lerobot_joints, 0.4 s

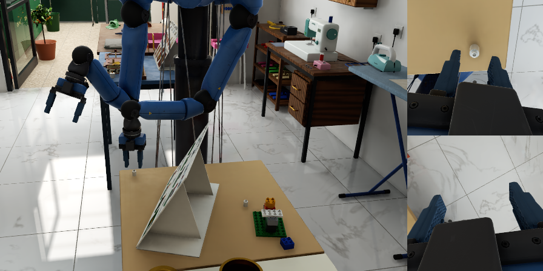R joints 30 5 140 0 -112 -30, 428 -417 270, 47 -27 -84, -7 -96 27, 94. L joints -55 22 78 0 -100 55, 363 -183 51, 0 0 -100, 0 -100 0, 42. Torso joints 633. Base. Camera 1767 166 825, -91 -5 -41, -7 100 2
{"right_j1.pos": 30.2, "right_j2.pos": 5.1, "right_j3.pos": 139.9, "right_j4.pos": 0.2, "right_j5.pos": -112.3, "right_j6.pos": -30.2, "right_grip.pos": 100, "left_j1.pos": -54.6, "left_j2.pos": 21.8, "left_j3.pos": 78.4, "left_j4.pos": 0.1, "left_j5.pos": -100.1, "left_j6.pos": 54.8, "left_grip.pos": 45, "t1.pos": 633.1, "forward.pos": 0.0, "left.pos": 0.0, "turn_left.pos": 0.0}

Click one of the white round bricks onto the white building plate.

{"right_j1.pos": 30.2, "right_j2.pos": 5.1, "right_j3.pos": 139.9, "right_j4.pos": 0.2, "right_j5.pos": -112.3, "right_j6.pos": -30.2, "right_grip.pos": 100, "left_j1.pos": -54.5, "left_j2.pos": 21.6, "left_j3.pos": 73.7, "left_j4.pos": 0.0, "left_j5.pos": -95.1, "left_j6.pos": 54.7, "left_grip.pos": 45, "t1.pos": 633.1, "forward.pos": 0.2, "left.pos": 0.0, "turn_left.pos": 0.0}
